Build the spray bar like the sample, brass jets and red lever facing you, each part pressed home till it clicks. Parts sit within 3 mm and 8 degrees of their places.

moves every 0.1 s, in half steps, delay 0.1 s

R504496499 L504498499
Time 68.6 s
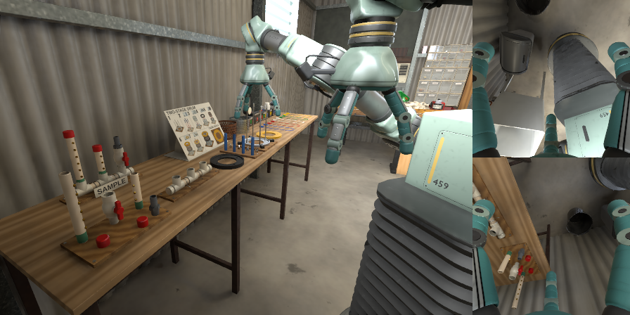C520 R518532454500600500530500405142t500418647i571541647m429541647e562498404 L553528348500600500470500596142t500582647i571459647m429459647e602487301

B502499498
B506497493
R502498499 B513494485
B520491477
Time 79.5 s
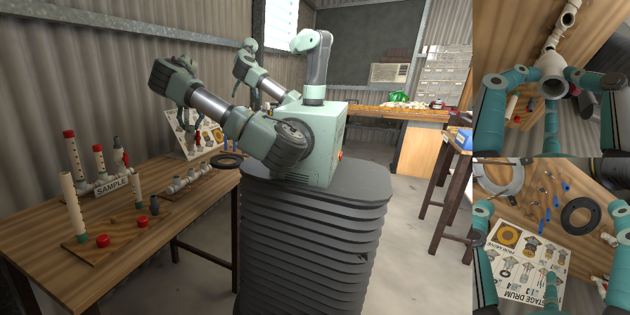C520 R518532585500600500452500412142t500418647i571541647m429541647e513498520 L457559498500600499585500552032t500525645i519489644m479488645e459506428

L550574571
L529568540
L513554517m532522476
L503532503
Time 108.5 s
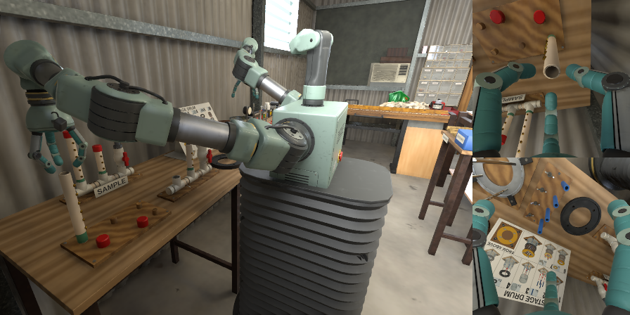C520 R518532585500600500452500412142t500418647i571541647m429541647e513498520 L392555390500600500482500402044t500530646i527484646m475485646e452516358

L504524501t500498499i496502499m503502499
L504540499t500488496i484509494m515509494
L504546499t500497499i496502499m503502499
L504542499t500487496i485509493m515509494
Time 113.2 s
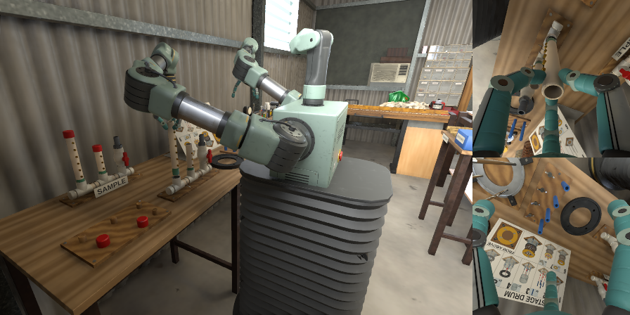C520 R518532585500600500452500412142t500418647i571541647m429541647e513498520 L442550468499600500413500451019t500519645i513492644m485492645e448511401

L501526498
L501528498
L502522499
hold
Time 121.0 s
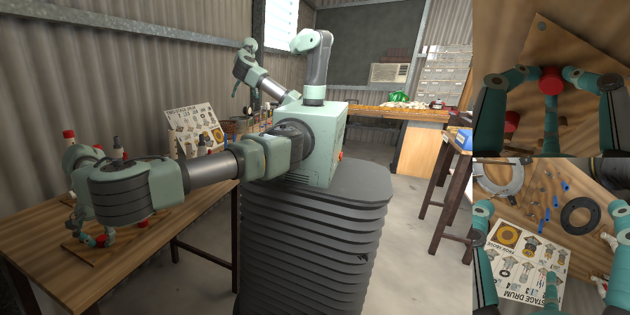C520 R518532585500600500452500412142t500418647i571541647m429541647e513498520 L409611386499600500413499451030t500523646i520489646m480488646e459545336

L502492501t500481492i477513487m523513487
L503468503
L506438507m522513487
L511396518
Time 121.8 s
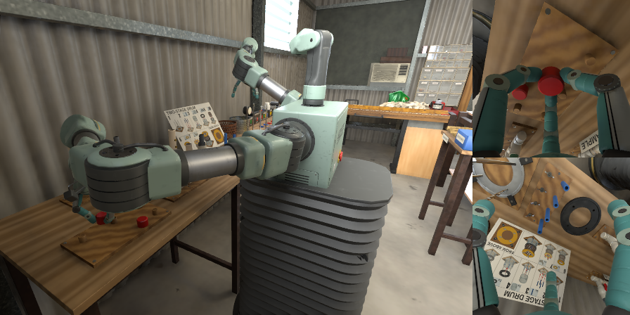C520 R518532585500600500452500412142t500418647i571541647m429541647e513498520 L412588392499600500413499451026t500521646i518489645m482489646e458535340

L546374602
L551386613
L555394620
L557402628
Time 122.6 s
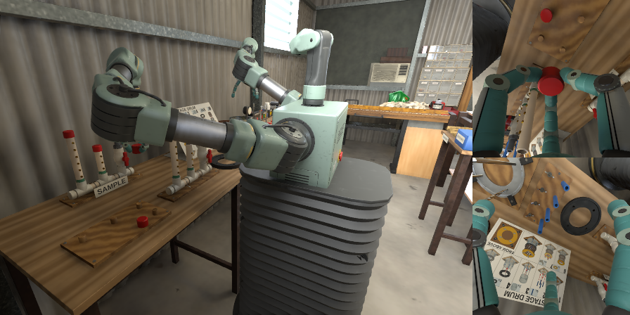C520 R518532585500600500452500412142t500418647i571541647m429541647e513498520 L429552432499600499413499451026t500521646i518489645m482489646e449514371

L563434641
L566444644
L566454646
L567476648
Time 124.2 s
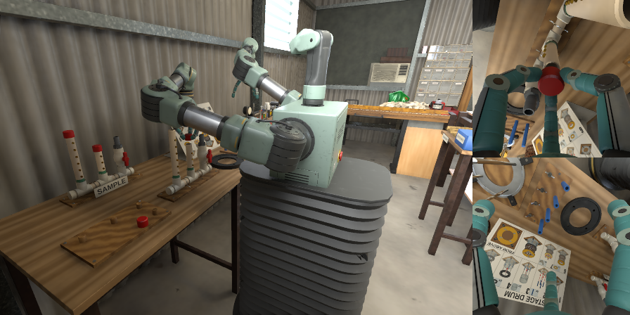C520 R518532585500600500452500412142t500418647i571541647m429541647e513498520 L453564489499600500413499451026t500521646i518489645m482489646e450521420

hold
hold
L501498496
L500498494
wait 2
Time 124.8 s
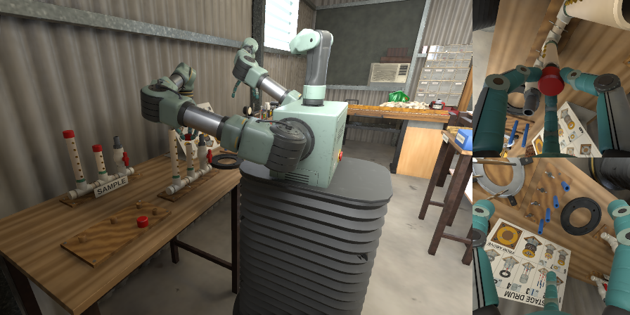C520 R518532585500600500452500412142t500418647i571541647m429541647e513498520 L453564488499600500413499451026t500521646i518489645m482489646e450521420

hold
L501510496
L501520496501500502500
L501528496
L501526496
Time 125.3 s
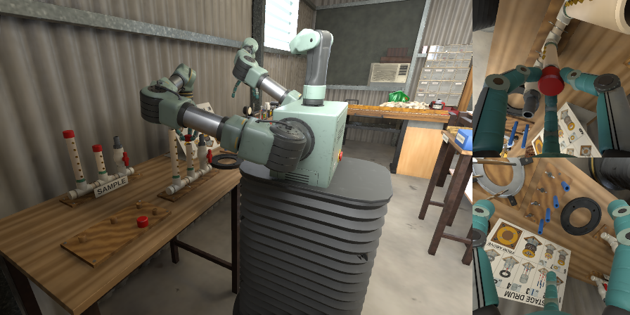C520 R518532585500600500452500412142t500418647i571541647m429541647e513498520 L453565488499600500413499451026t500521646i518489645m482489646e449522420

L501528496
L503526497
L501518498
Le498520507
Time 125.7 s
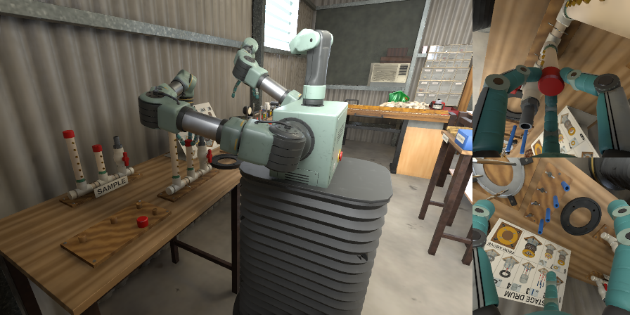C520 R518532585500600500452500412142t500418647i571541647m429541647e513498520 L453571488499600500413499451026t500521646i518489645m482489646e448526419

hold
hold
hold
L501502498t500478488i473515483m527515482
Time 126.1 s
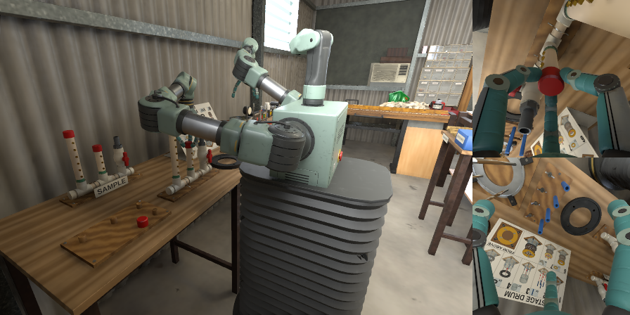C520 R518532585500600500452500412142t500418647i571541647m429541647e513498520 L453572488499600500413499451026t500521646i518489645m482489646e448528419

L501508498t500467477i461522466m540522465
L501516498t500462471i457525457m544525456
L501522498t500463472
L503528497t500464473i456526457
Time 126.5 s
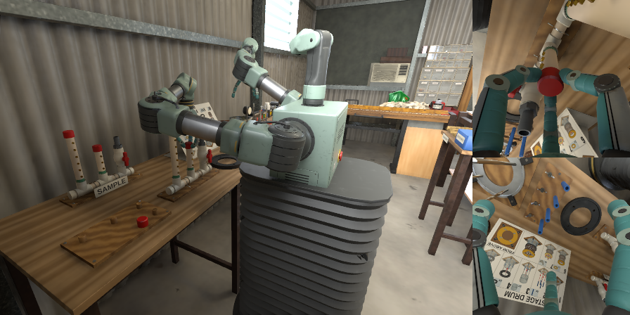C520 R518532585500600500452500412142t500418647i571541647m429541647e513498520 L453572488499600500413499451025t500519645i518489645m482488645e447528419

L504534499
L504536499i457526458
L502538499
L501538498
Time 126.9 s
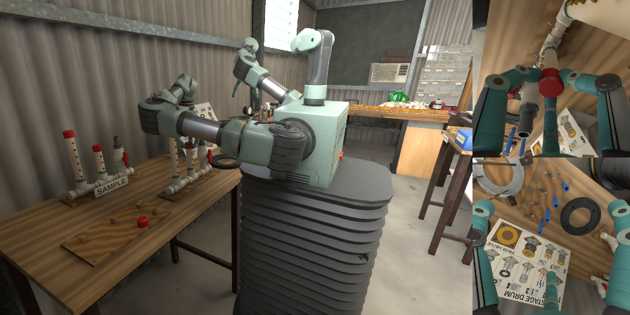C520 R518532585500600500452500412142t500418647i571541647m429541647e513498520 L453573488498600501413499451025t500520644i518490644m483489644e447530419

hold
Li457525459m542526458
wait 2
L501522498
L501510498
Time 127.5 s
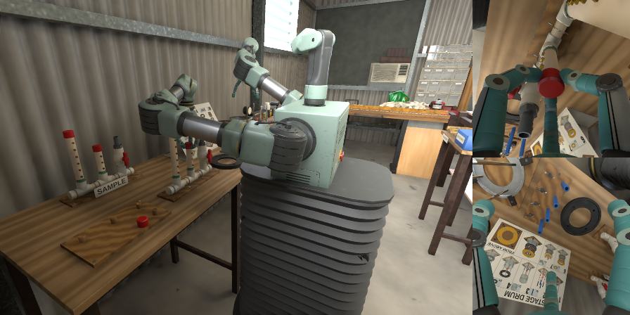C520 R518532585500600500452500412142t500418647i571541647m429541647e513498520 L453573488498600501413499451025t500520644i518490644m483489644e447530419

L501500498
L501492498
L503492497
hold
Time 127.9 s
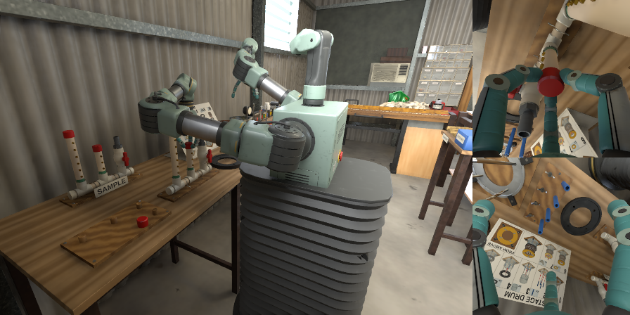C520 R518532586500600500452500412142t500418647i571541647m429541647e513498520 L453573488499600500413499451025t500520644i518490644m483489644e448528419

hold
hold
hold
hold
L501494498
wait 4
Lt500479489i474515483m526515483
L501496498t500501500i499500500m501500500
Lt500501500i501500500m499500500
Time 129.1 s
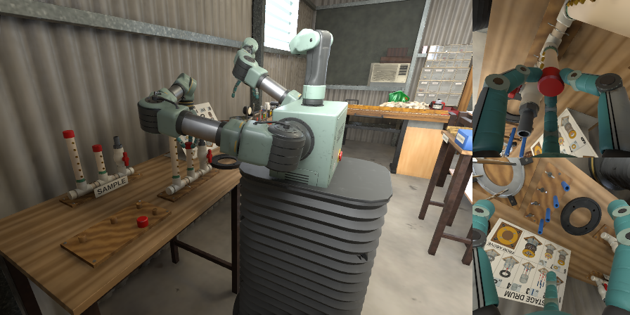C520 R518532585500600500452500412142t500418647i571541647m429541647e513498520 L453573488499600500413499451027t500521645i519489645m482489645e447528419

Lt500502500i502499500m498499500
L501496498t500502500i502499500m498499500
L501490498t500508500i507496500m493496500
L501466498t500510501i508495501m492496501
L501436496t500507501
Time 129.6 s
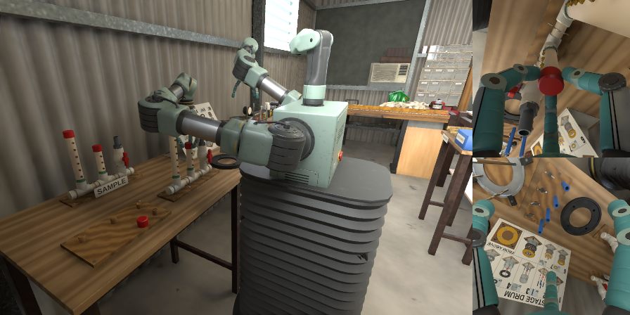C520 R518532585500600500452500412142t500418647i571541647m429541647e513498520 L453572488499600500413499451035t500525645i522487645m478487645e448528419

L500392492500498500500t500504501
L498362484500494500500
L493348465500492500500m499499500
L486354442500490500500
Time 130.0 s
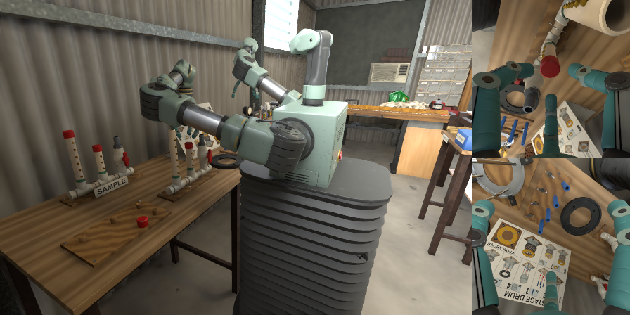C520 R518532585500600500452500412142t500418647i571541647m429541647e513498520 L452558487499600500413499450050t500533646i529483646m472484646e450517419

L476384411502488499500
L467420387502486499500
L459468364502486499500
L456506352499486498500
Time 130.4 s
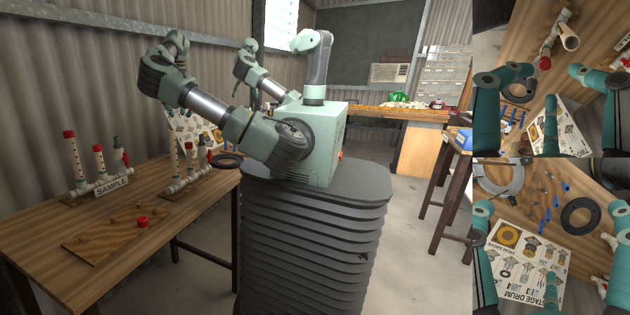C520 R518532585500600500452500412142t500418647i571541647m429541647e513498520 L448536472499600500417499444051t500533646i529483646m471483646e453501403

L455540348499486498500
L458560350498486499500
L459576356498486501500e483574366
L461586363498486501500e491580372
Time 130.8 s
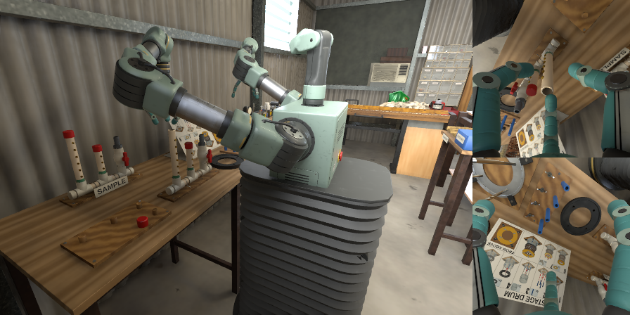C520 R518532585500600500452500412142t500418647i571541647m429541647e513498520 L440542447500600500422500437051t500533646i529483646m471483646e449509378

L465600371500486500500
L468608380499486498500
L470622390499486498500
L474630403499486498500
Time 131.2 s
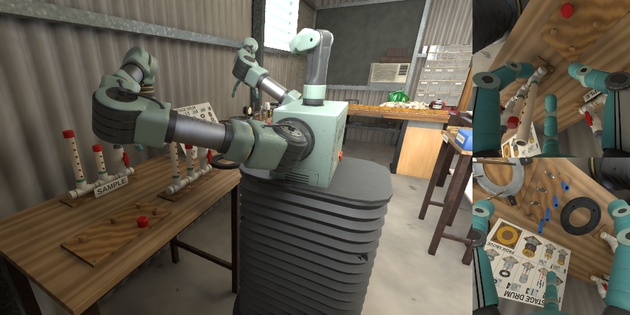C520 R518532585500600500452500412142t500418647i571541647m429541647e513498520 L434557427500600501427500432051t500533646i529483646m471483646e449521362

L479642421500488500500
L483646436500488500500
L489642458498490501500
L495628472
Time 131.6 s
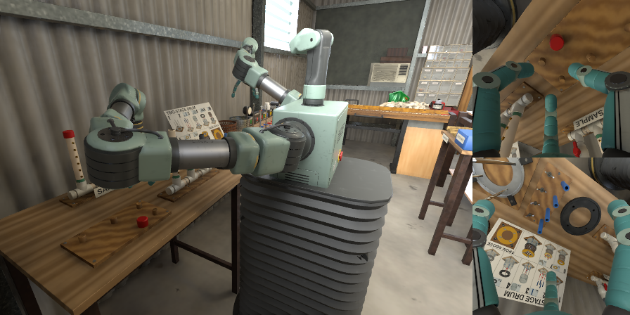C520 R518532585500600500452500412142t500418647i571541647m429541647e513498520 L430581412500600501432501426051t500533646i529483646m471483646e453536347

L499600488
L503572495
L502538499
L502516499
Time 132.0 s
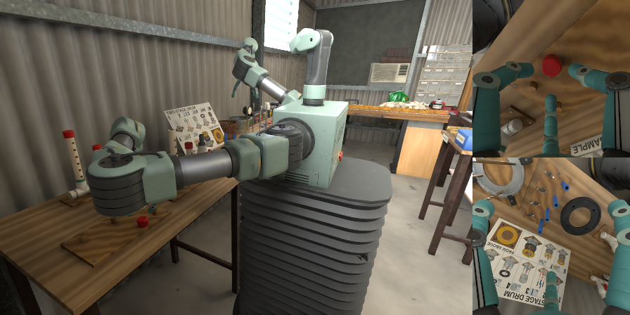C520 R518532585500600500452500412142t500418647i571541647m429541647e513498520 L429601409501600500435500424051t500533646i529483646m471483646e455546343

hold
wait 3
L502496501
L503496503
L503496505
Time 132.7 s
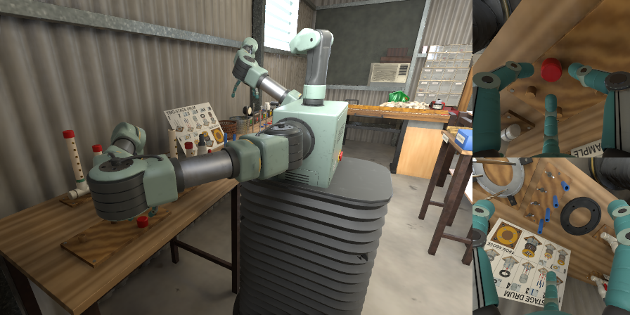C520 R518532585500600500452500412142t500418647i571541647m429541647e513498520 L429603409500600500435500424051t500533646i529483646m471483646e455547343

hold
hold
hold
L502516499t500497500i497502500m502502500
L502534499502498501500i495503499m505504499
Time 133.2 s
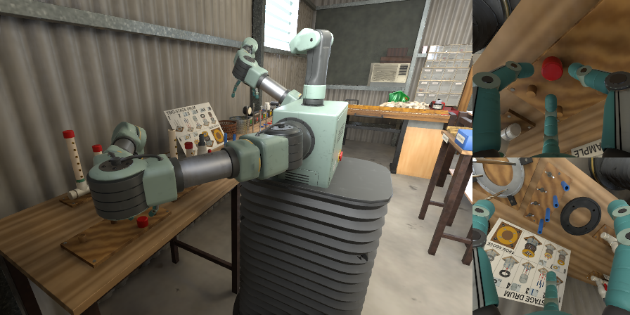C520 R518532585500600500452500412142t500418647i571541647m429541647e513498520 L429603409500600500435500424051t500533646i529483646m471483646e455547344

L502546499t500498500i498501500m502502500
L502542499t500496499i495503499m505503499
L502526499t500490497i488507496m512507496
Lt500494501i495503501m505503501
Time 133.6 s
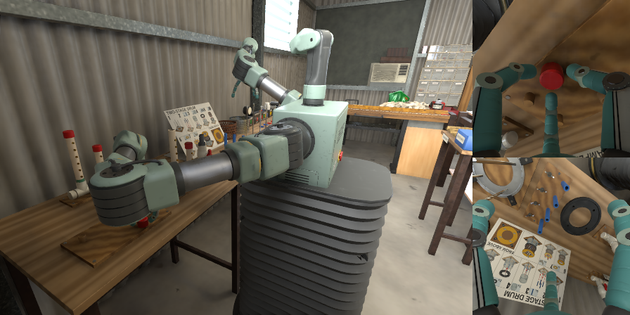C520 R518532585500600500452500412142t500418647i571541647m429541647e513498520 L429610409500600501435501424040t500529646i524486646m476486646e455551343

Lt500498501i501500501m500500501
Lt500496499i494504498m507503498
Lt500486494i481511490m519511490
L502494501t500482492i477513487m523513487
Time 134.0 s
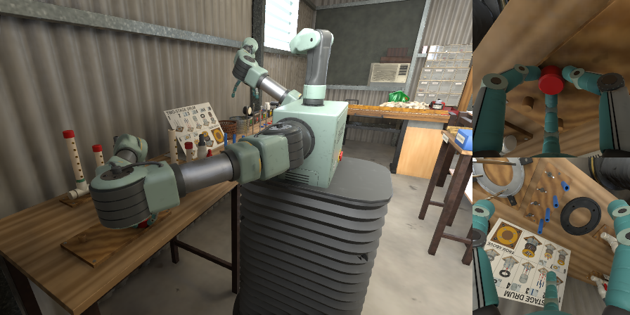C520 R518532585500600500452500412142t500418647i571541647m429541647e513498520 L429611409500600501435501424031t500524646i520488646m480489646e455551343

L504470507i478512488m521512488
L507438517i479511489
L511400541
L517376562
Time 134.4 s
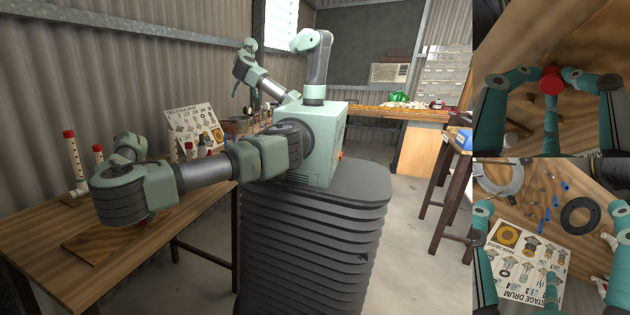C520 R518532585500600500452500412142t500418647i571541647m429541647e513498520 L429607410500600501435501424027t500522645i518490645m482490645e455549344

L520362584
L523358593
L525358599
L527360600
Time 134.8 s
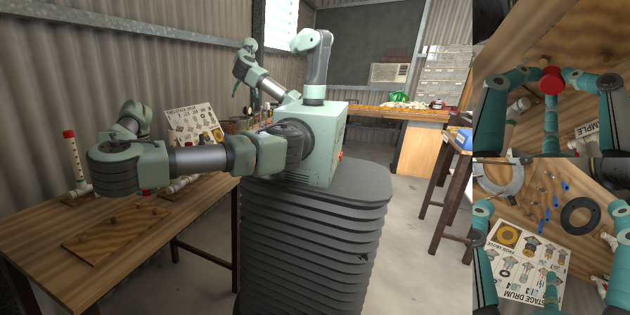C520 R518532585500600500452500412142t500418647i571541647m429541647e513498520 L432583424500600501435501424027t500522645i518490645m482490645e448536359

L527362602
L527364602
L528368604
L527370607
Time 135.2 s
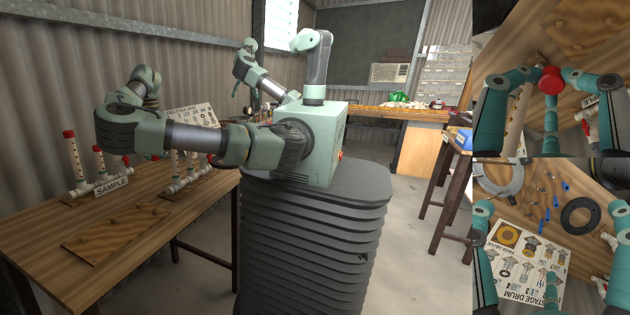C520 R518532585500600500452500412142t500418647i571541647m429541647e513498520 L436560442500600501435500424027t500522645i518490645m482490645e446520377

L527380607
L528396604
L525432593
L520468575
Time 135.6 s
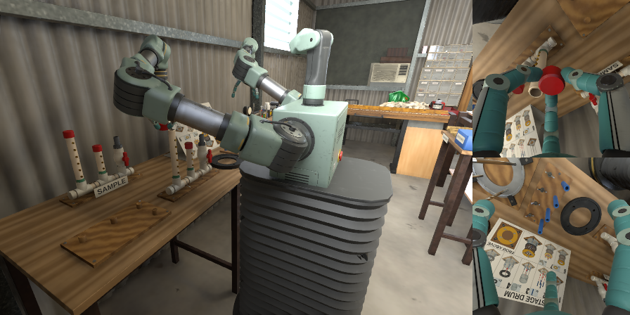C520 R518532585500600500452500412142t500418647i571541647m429541647e513498520 L440540460500600500435500424027t500522645i518490645m482490645e450505396

L512508546
L506530523
L502530506i479512488m520512489
L502518499
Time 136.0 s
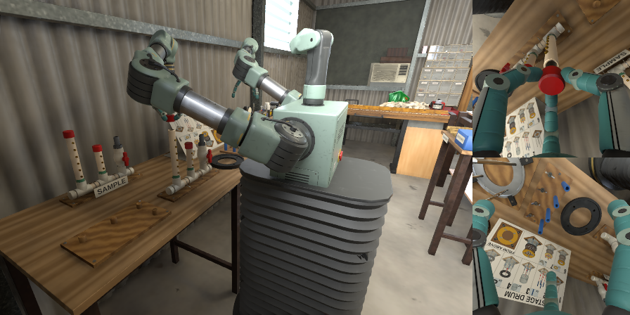C520 R518532585500600500452500412142t500418647i571541647m429541647e513498520 L442540468500600500435500424027t500522645i518490645m482490645e451506402

hold
hold
hold
L501498498
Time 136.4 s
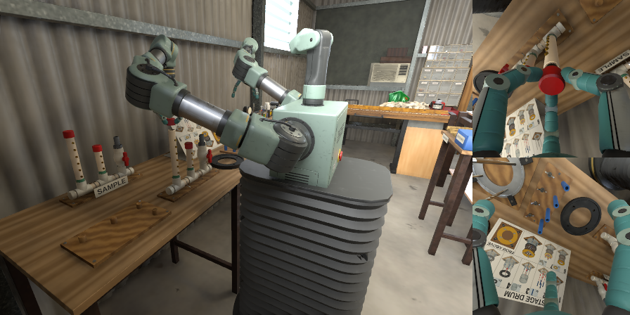C520 R518532585500600500452500412142t500418647i571541647m429541647e513498520 L442543468500600501435501424027t500522645i518490645m482490645e450508402

hold
L501498496
L500500494
hold
hold
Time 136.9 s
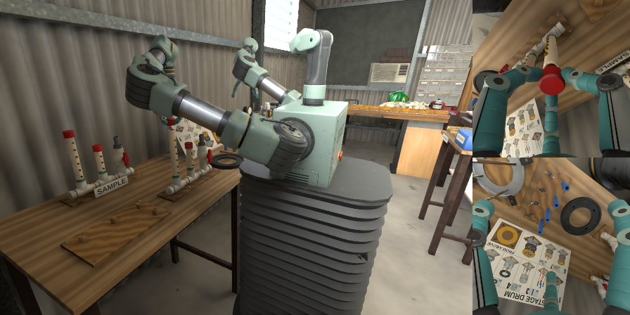C520 R518532585500600500452500412142t500418647i571541647m429541647e513498520 L442543468500600501435501424027t500522645i518490645m482490645e450508401

hold
L502510501498500501500
L503522503496500501500
L503530503
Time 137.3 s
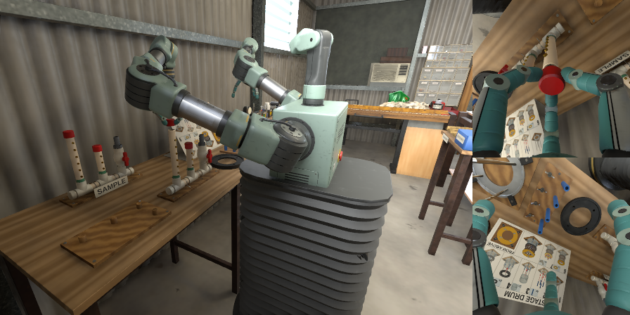C520 R518532585500600500452500412142t500418647i571541647m429541647e513498520 L442545468500600500435500424027t500522645i518490645m482490645e449509402

L502528501
L502526499
L503526497
L503520497
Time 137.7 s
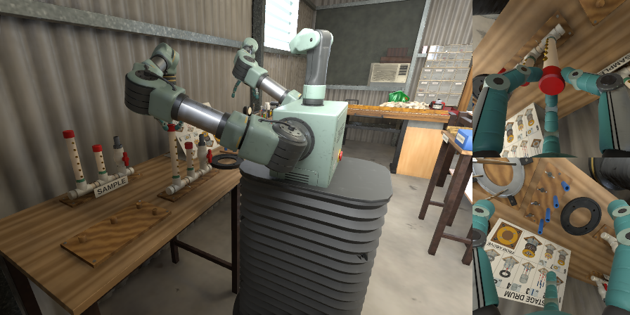C520 R518532585500600500452500412142t500418647i571541647m429541647e513498520 L442549468499600499435499424027t500522645i518490645m482490645e448511402

hold
hold
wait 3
L502502499t500479489i474515483m525515484
L502506499t500467479i462522467m537522468
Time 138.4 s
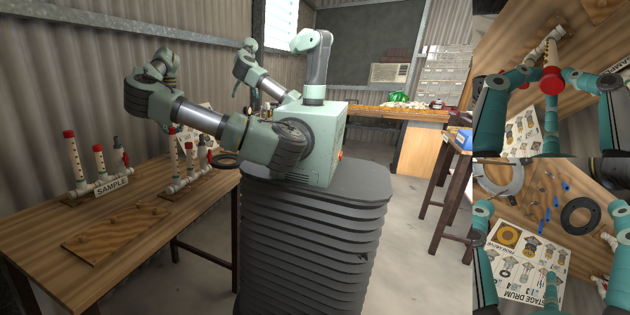C520 R518532585500600500452500412142t500418647i571541647m429541647e513498520 L442551468499600499435499424026t500522645i518490645m482490645e447514402

L502514499t500463473i458524458m542525459
L501520498t500463473i458524457m542525458
L501528498i458524458
L499534498t500464475i458525459
